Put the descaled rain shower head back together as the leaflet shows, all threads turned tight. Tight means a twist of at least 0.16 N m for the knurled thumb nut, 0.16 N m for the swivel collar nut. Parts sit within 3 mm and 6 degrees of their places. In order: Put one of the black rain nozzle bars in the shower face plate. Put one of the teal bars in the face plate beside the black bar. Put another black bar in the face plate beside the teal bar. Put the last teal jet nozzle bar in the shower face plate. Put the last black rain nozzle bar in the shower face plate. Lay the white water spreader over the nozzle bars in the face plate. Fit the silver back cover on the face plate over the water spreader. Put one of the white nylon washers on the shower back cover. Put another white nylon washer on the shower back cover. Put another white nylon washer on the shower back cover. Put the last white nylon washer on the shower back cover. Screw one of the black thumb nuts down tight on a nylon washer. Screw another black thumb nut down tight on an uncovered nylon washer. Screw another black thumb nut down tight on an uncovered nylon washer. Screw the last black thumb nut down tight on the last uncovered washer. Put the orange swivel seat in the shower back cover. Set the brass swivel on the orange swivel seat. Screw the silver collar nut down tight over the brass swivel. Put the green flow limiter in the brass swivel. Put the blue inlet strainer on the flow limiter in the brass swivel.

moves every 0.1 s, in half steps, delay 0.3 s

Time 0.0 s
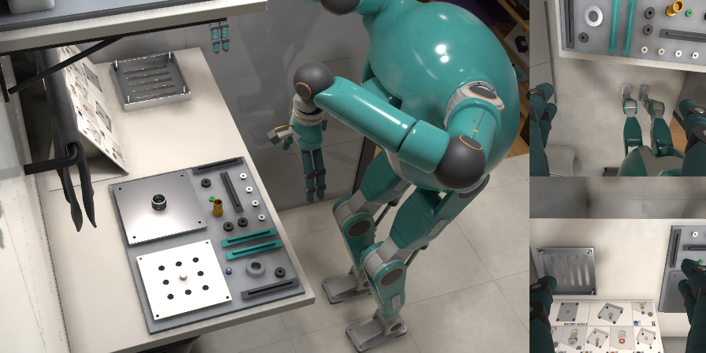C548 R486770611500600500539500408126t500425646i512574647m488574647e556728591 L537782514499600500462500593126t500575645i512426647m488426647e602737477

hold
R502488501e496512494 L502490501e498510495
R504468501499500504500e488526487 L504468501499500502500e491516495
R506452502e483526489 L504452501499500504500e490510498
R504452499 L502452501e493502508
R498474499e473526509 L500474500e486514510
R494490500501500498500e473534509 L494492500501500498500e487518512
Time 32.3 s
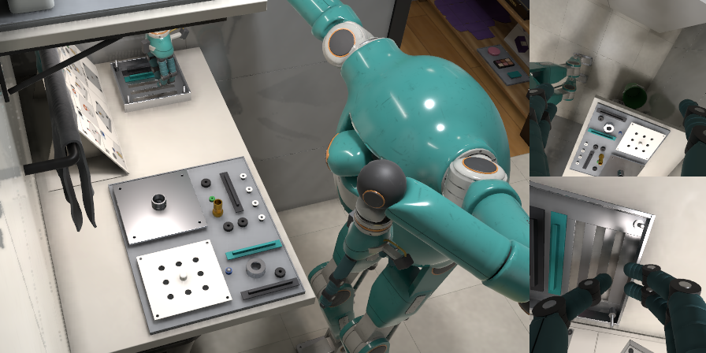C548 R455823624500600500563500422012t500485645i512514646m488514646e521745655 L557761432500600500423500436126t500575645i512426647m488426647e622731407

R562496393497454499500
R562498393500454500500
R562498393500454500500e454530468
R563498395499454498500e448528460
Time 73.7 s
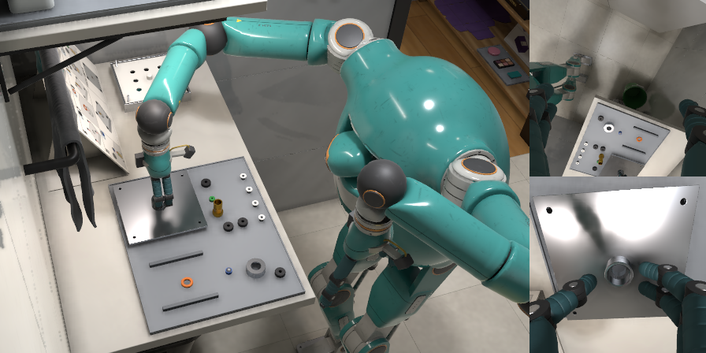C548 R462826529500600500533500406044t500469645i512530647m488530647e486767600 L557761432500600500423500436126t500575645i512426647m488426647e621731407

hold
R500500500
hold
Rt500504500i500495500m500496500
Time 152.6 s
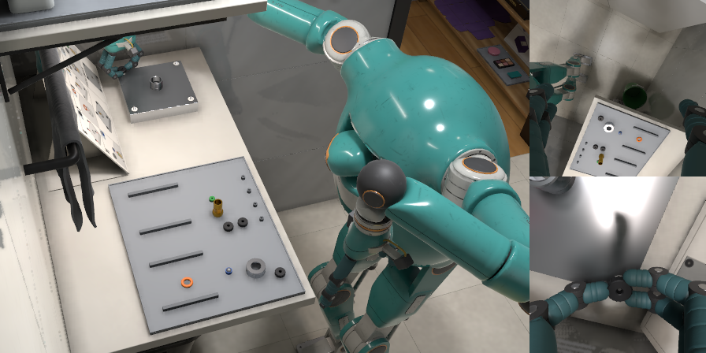C548 R426833642500600500412500453012t500485629i512513630m488513630e501764637 L557761432500600500423500436126t500575645i512426647m488426647e622731407

hold
R501500502500498500500t500505497i500496498m500495498
R501500502500496500500t500502499i500498499m500498499
R501500502500494500500t500499500i500501500m500501500
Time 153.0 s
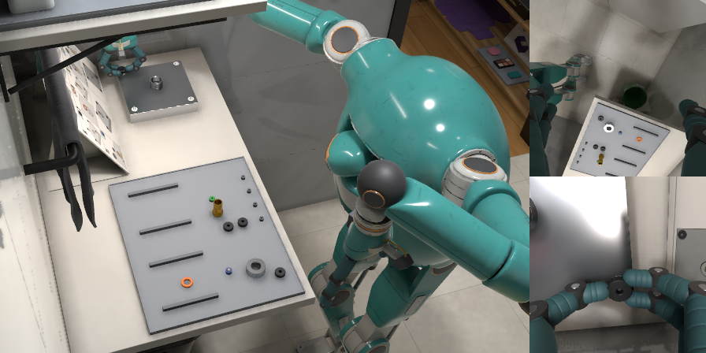C548 R426833642500600500404500474012t500485629i512513630m488513630e501764637 L557761432500600500423500436126t500575645i512426647m488426647e622731407

R500500500500494500500t500498500i500502500m500502500
R500500500500492500500t500497500i500503500m500503500
R500500500499482498500t500496500i500504500m500504500
R501500502499442498500t500497500
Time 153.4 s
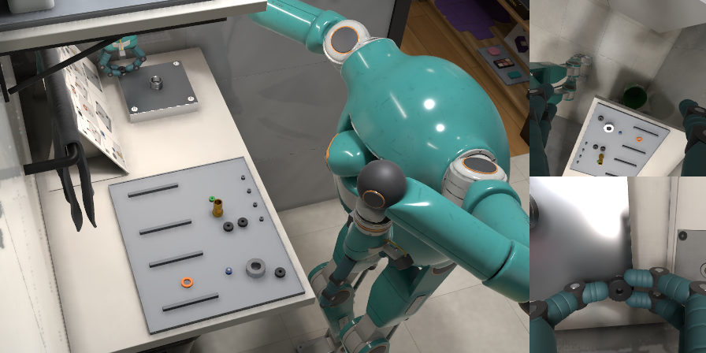C548 R426833642500600500404500471013t500484629i512514630m488514630e501764637 L557761432500600500423500436126t500575645i512426647m488426647e622731407

R498500501500404500500
R498500501500384500500i500502500m500502500
R498500501500382500500i500501500
R498500501499382498500
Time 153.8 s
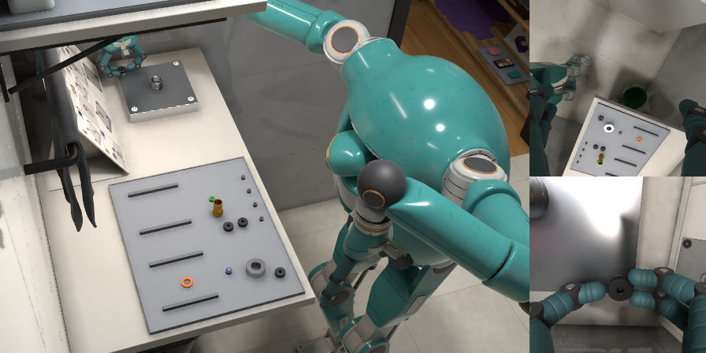C548 R427833642500600500418500443022t500480629i512518630m488518630e500764637 L557761432500600500423500436126t500575645i512426647m488426647e622731407

R498500501499382498500t500500501
R497502499500380500500
R498500501500380500500
R498500501500382500500
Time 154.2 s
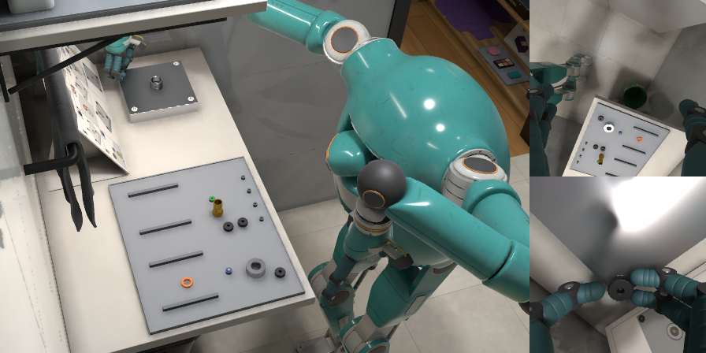C548 R426833642500600500479500402023t500479629i512520630m488520631e500765636 L557761432500600500423500436126t500575645i512426647m488426647e622731407

R499500498499380498500
R499500498499380498500
R499500498500382500500
R499500498500380500500
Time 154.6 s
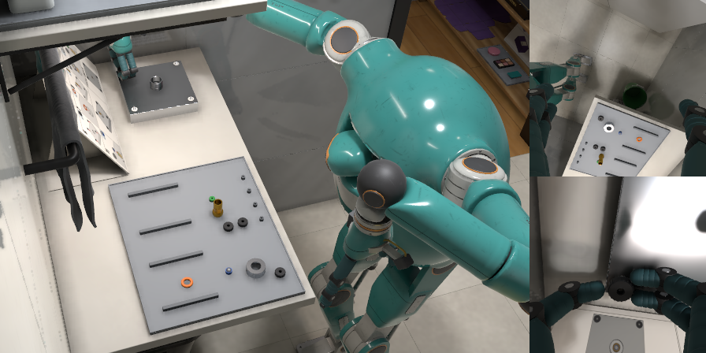C548 R426833642500600500571500429024t500479630i512520630m488520631e500765636 L557761432500600500423500436126t500575645i512426647m488426647e622731407

R499500498500380500500
R501500497499380498500
R502500499499382498500
R501500497500380500500
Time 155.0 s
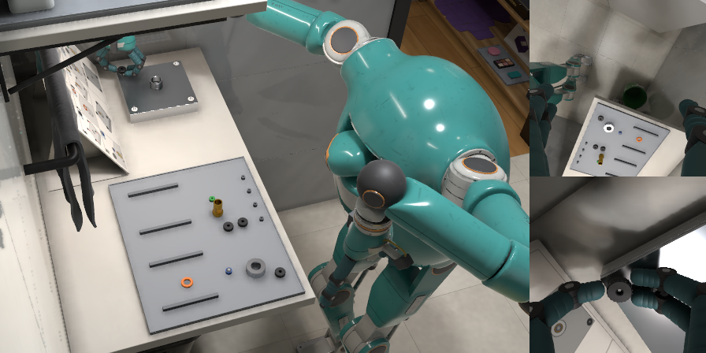C548 R426833642500600500600500510024t500479630i512520630m488520631e500766636 L557761432500600500423500436126t500575645i512426647m488426647e622731407

R501500497500382500500
R502500499500382500500
R503500501499382498500
R501500502499382498500
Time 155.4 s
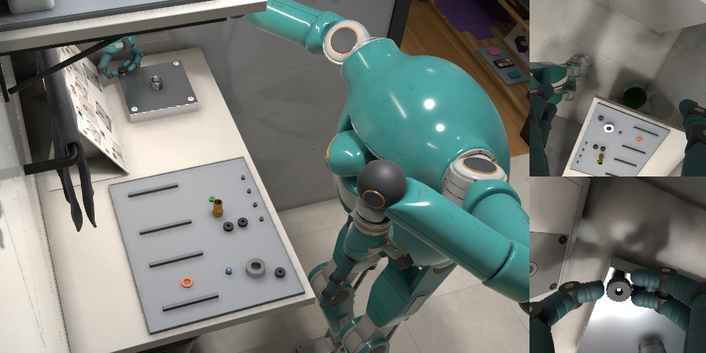C548 R426833641500600500556500583024t500479630i512520630m488520631e500766637 L557761432500600500423500436126t500575645i512426647m488426647e622731407

R500500500499380498500
R503500501500380500500
R503500501500380500500
R501500502499382498500
